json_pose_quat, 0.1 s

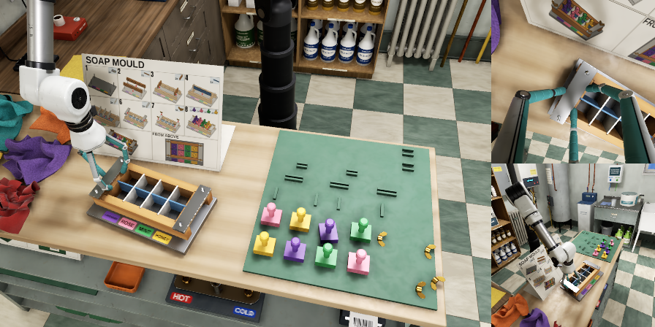R 106 -743 70, 0 2 -100, 91 41 1, 49, tips 0 -23 200, 29 19 200, -29 19 199. Base. Camera 899 -878 914, -51 39 -76, 66 75 -6
{"arm": {"position": [0.106, -0.743, 0.070], "rotation": [0.007, -0.544, -0.839, -0.008], "gripper": 0.049, "thumb": [0.000, -0.023, 0.200], "index": [0.029, 0.019, 0.200], "middle": [-0.029, 0.019, 0.199]}, "base": [0.000, 0.000, 0.000]}

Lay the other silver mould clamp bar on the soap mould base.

{"arm": {"position": [0.104, -0.743, 0.069], "rotation": [0.010, -0.544, -0.839, -0.008], "gripper": 0.056, "thumb": [0.000, -0.029, 0.200], "index": [0.036, 0.023, 0.200], "middle": [-0.036, 0.021, 0.199]}}
